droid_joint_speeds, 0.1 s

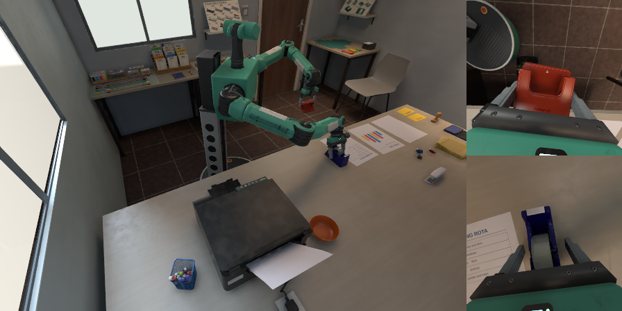R joints 80 15 -98 73 -118 86 -66, 714 -102 41, 25 -31 -92, -78 -63 0, 84. L joints 107 59 -113 119 -87 78 2, 503 288 157, 1 0 -100, 82 57 0, 101. Torso joints 577. Base. Camera 385 -1219 927, -22 71 -67, 96 27 -2

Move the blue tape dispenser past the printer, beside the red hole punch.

[0.00, 0.00, 0.00, 0.00, 0.00, 0.00, 0.00, 0.24, 0.00, 0.00, 0.00, 0.00, 0.00, 0.00, 0.00, 0.17, 0.000, 0.000, 0.000, 0.00]
